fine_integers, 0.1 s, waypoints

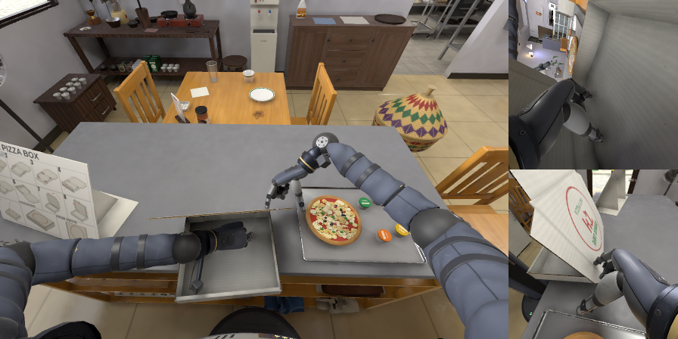R 446 -74 118, -57 2 -82, 11 99 -5, 67, tips 15 -12 123, 16 96 126, 7 44 74, -10 40 66, -21 39 59. L 392 68 11, 55 -1 -83, -6 100 -5, 56, tips 4 3 124, 11 -91 127, 6 -45 63, -10 -43 56, -22 -41 51. Base. Camera 122 3 680, 64 2 -77, 4 -100 0
44583,-7400,11840,-1535,-25252,219,6663,1490,-1201,12305,1602,9552,12599,663,4373,7404,-1011,4014,6618,-2148,3912,5923,39173,6792,1064,-903,25568,-441,5584,368,290,12399,1120,-9108,12705,636,-4480,6300,-1007,-4340,5583,-2236,-4146,5075,0,0,0

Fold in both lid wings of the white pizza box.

47182,-7376,11027,-2760,-24177,-184,6468,1485,-1213,12325,1684,9335,12647,664,4374,7413,-1023,4118,6552,-2164,3906,5947,38873,6998,-914,-788,25900,-162,4165,1403,-666,12674,1480,-8704,12843,637,-4462,6312,-1008,-4346,5657,-2207,-4146,5072,-6,4,0
